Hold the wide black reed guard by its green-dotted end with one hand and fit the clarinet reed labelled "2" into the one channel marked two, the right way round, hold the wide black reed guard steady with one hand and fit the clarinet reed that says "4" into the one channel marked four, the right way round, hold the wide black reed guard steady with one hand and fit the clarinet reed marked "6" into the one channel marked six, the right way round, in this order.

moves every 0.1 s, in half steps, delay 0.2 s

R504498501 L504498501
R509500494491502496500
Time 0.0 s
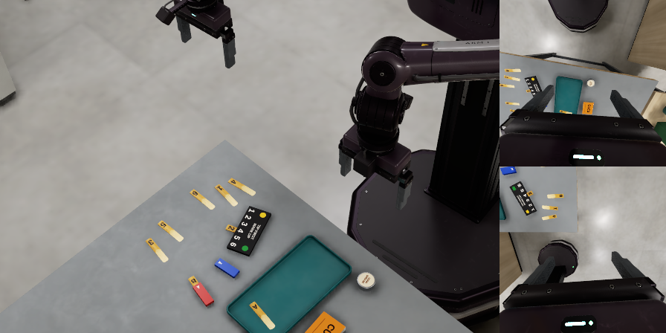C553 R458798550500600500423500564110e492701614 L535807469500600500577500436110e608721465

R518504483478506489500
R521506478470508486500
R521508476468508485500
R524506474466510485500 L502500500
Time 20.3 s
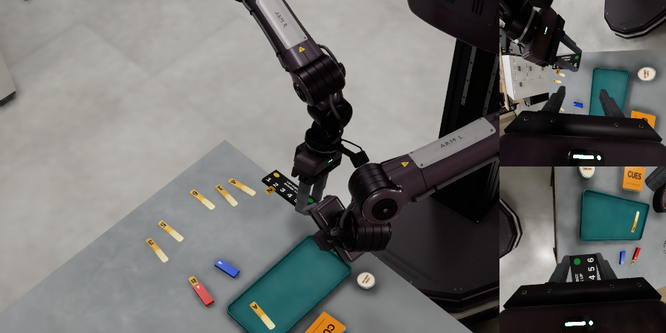C553 R505843486481593467440463429049e480763571 L510824460468578554548562438066e599747462

R476504499496532489500e500502502 L500502500480524518500
R476504499498532489500 L502502500480526518500
R476504497498532489500 L502502500480526518500
R478506496496532489500 L502502500480526516500e503486496
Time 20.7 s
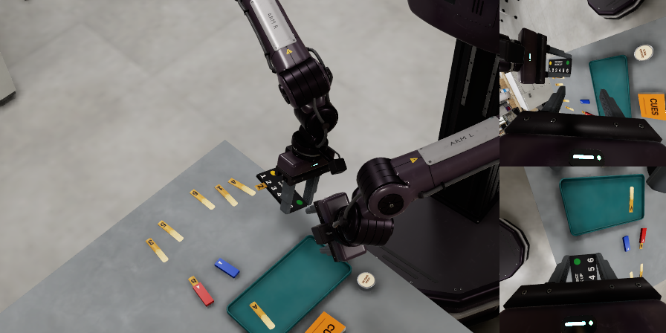C553 R499845486481594470422467447049e480764572 L510825459466581548525557422066e602745460

R478506496496532489500 L500502502478526516500
R476504495498532489500 L499502504478526516500
R477504493498534489500 L499502504478526516500
R479506492498534491500 L502504502479526514500
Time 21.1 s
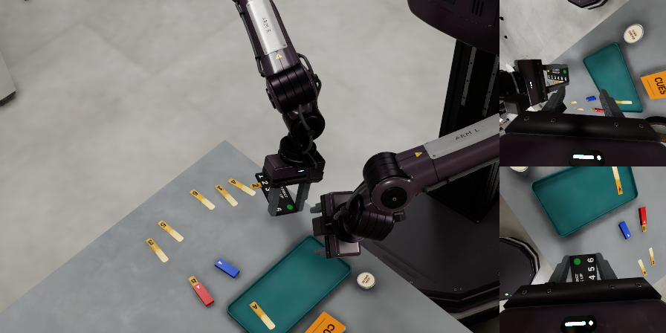C553 R493846485482595473408474470049e480767572 L510826459464584542501545411066e605742460

R479506492498532491500 L502504502479526514500
R479504492498532491500 L502502502479528514500
R481506492498532491500 L501502504477528514500
R481506492498532491500 L499502504477526514500
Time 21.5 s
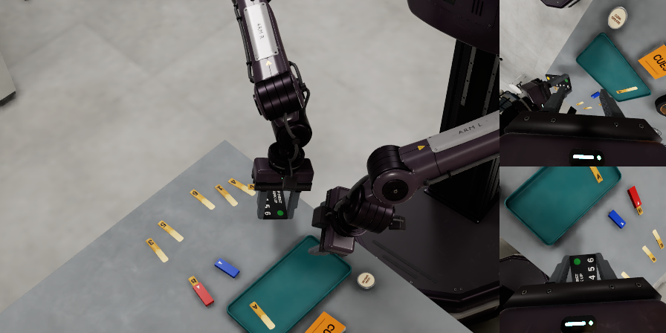C553 R488848483483596476402481495049e482769570 L509827459462586535478529407066e606740460

R482506490498534491500 L501502504477526512500
R484506491498534491500 L501502504478528510500
R484506491497534493500e513500478 L501502504478528510500e491484506
R484506491497534493500 L501502504478528510500
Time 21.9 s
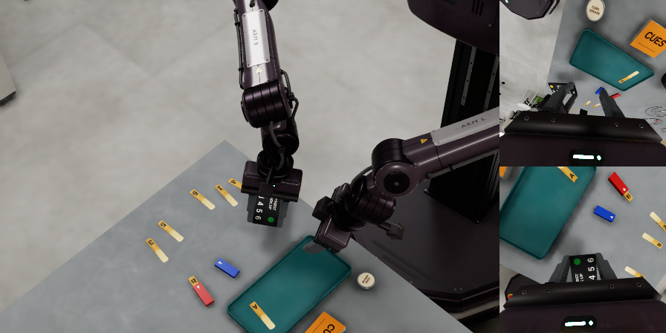C553 R484850480484596479403488520049e484771567 L509828460461588528456509411066e607737460

R486506489497532493500 L501502504478528510500
R486506491498532491500 L501502504478528510500e496502501
R486506491499534494500 L504502503478528510500
R487506491499534494500 L504500503476528507500
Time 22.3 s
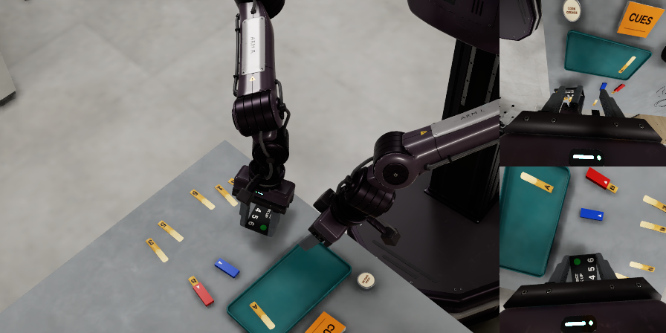C553 R480852478484597482411494545049e486771563 L509829460460589522437491423066e607734460

R489508492499532494500 L502500502476528507500e496502501
R486512491499528496500 L501500504476530505500
R484522487498516498500 L504502501476530505500
R483530484 L504498501476528505500e498502500
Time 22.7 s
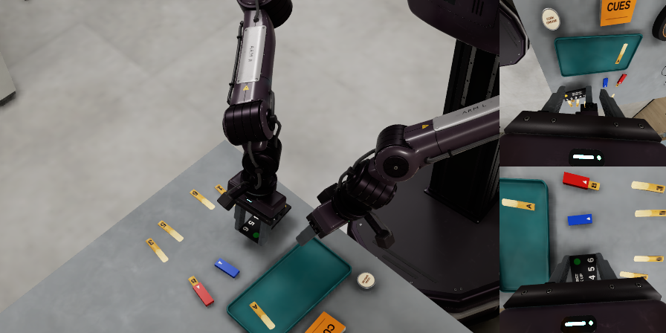C553 R477854475485598485425499566049e490772558 L509829461458590515423474441066e607733461

R489524492 L504498503481522504500
R498512498 L504498503485518503500
R502504502 L504500503e496504501
R501500504500502500517 Le496510499
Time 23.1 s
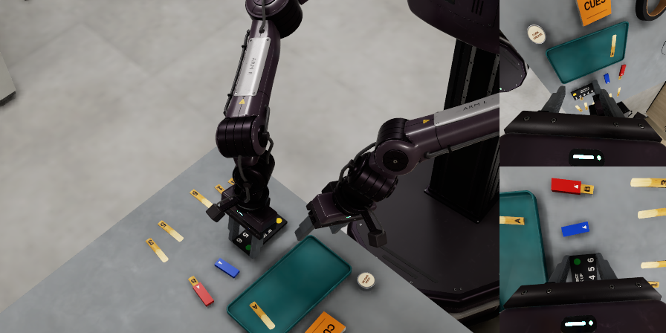C553 R473860472485598485428500569049e494773554 L509829460457590509415463463066e608732461

L502498500500500500500
hold
hold
hold
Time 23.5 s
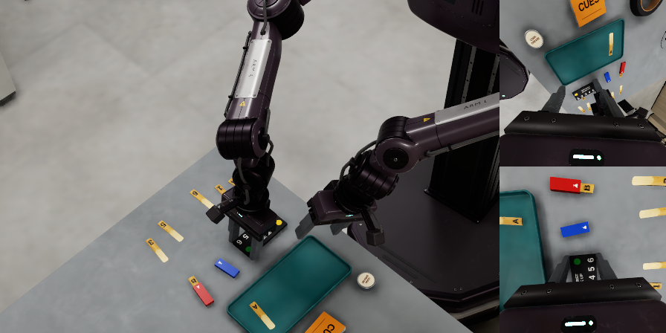C553 R473860472485598486428500570050e494774554 L509829461457590508414462466066e608732460

hold
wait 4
L498500500
hold
hold
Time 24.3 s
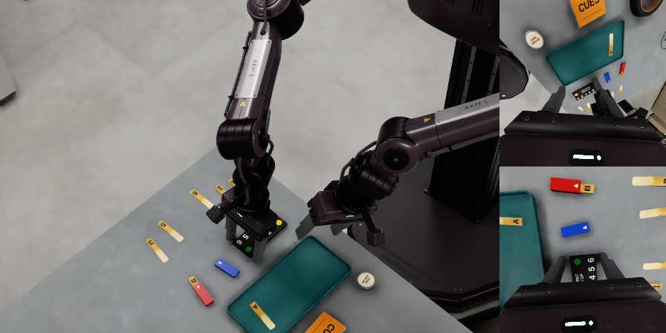C553 R473860472485598485428500570066e494774554 L509829460457590508414462466066e608732460

L502498502
hold
R501494504
R504476503498498498500 L502498502494506501500
R501458506497496493500 L501498504487510502500
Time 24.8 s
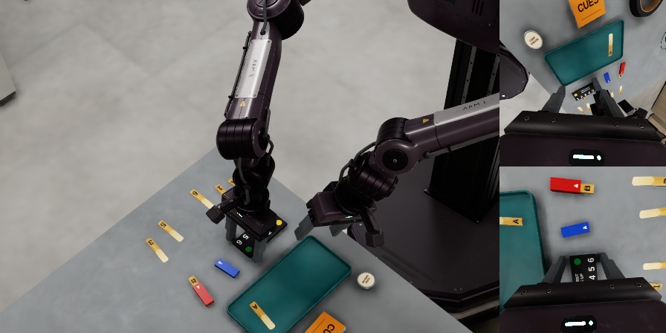C553 R473860472485598486428500570066e494774554 L509829460457590508414462466066e607732460

R488450528496484489500 L501500506485512501500e491504502
R473454554497472487460 L501500506485512501500e496510499
R464462576495466487460 L498502510484512501500
R465472589493464486460 L498502512484514501500
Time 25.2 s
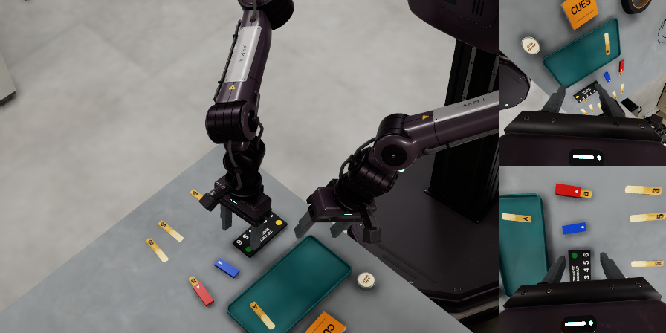C553 R470850478494598482421506561066e486770563 L509830461457590503412459478066e607732461

R472484586493464486500 L498502512485514501500
R481494572492462488468 L498504510485512501500
R492498541494450501500 L496504507485512501500
R499500514493434513500e495484503 L496504509486512499500
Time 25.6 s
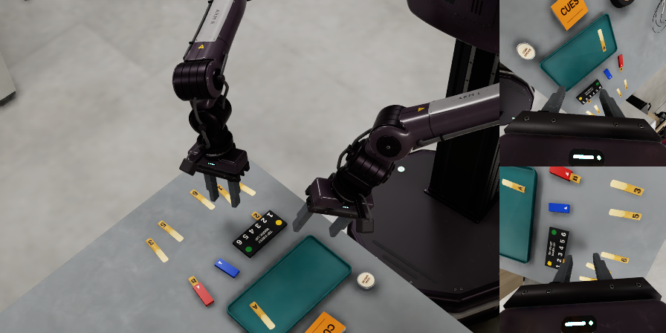C553 R464847496509597476408517536026e477770582 L508831463456590496410456492066e605731462

R504498499492420519500e498478489 L496506511486512499500
R502496498489410522500 L495508513486512499500e483512505
R504498503489406524500 L494508517486512499500e485522501
R502498502489406524500 L494506517486512499500e483516505
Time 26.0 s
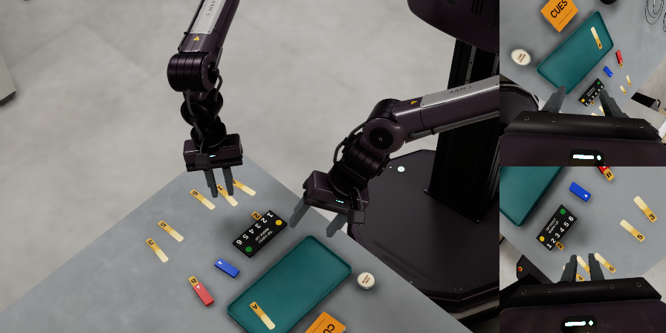C553 R463847497511596476403505477021e476766584 L506832465456589491410457505066e601731463

R502498500489404524500 L492506517484512499500
R504498501489404524500 L491508516484512499500
R504498501489404522500 L492510517486512499500e476514509
R502498502489406522500 L493510515486512499500e478522506
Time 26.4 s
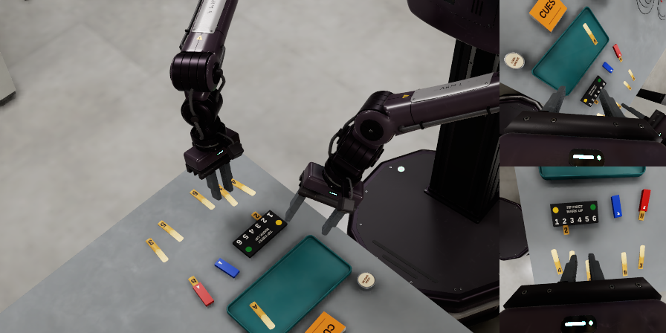C553 R463847497511596476444486418021e475762584 L504834469456588484411459519066e597732465

R502496500489406524500 L491508516486512497500e476518509
R504496501489404524500 L492510517484512497500
R504498501489404524500 L490510518484512497500
R504498503489406524500 L490510518484512497500
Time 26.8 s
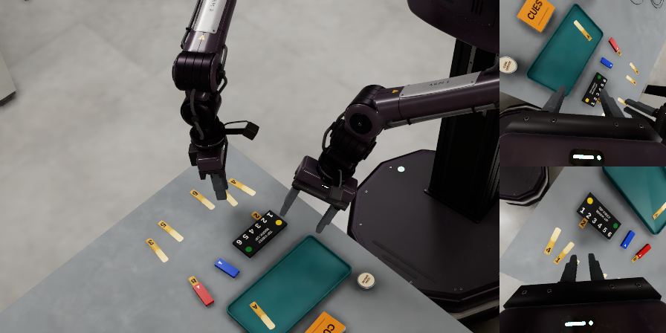C553 R463847497511596476517475405021e475758583 L502837473456587479412463532066e593735467

R504498501489406524500 L491510516486510497500
R502498500489406524500 L492510517486510497500
R502498500489404522500e504476482 L490512518484512497500
R504498501489404522500 L490512518484512497500
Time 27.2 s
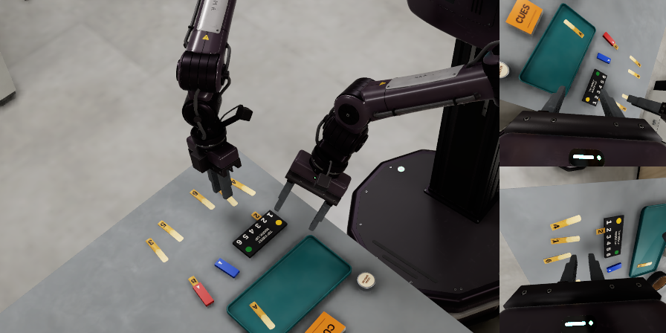C553 R463847497511597476580477444021e475754582 L499839476456586473415470543066e586736472

R504496501489406524500 L491510516487512495500
R504498501489406524500 L491510516487512495500
R502498500490414520500 L491510516485510495500e473520523
R501498504491428516500 L491512514485510495500e476532518
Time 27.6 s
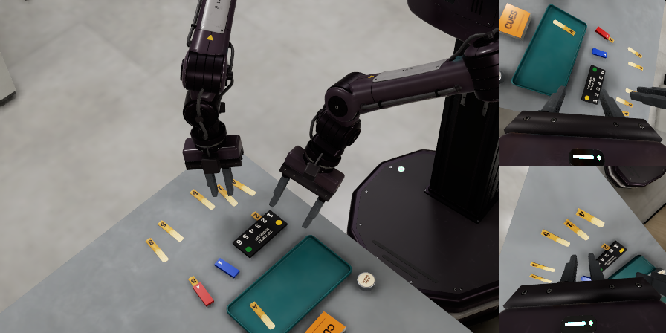C553 R463847497511597477599492514021e475748580 L496842480456584468419478554066e580737477

R498500528489446504500 L491512514485512495500e485534511
R495504554488462489500 L491510514485512495500e485532513
R496510569487468483500 L491512516485510495500e482534517
R502516570485470483500 L491512514485510495500e483536515
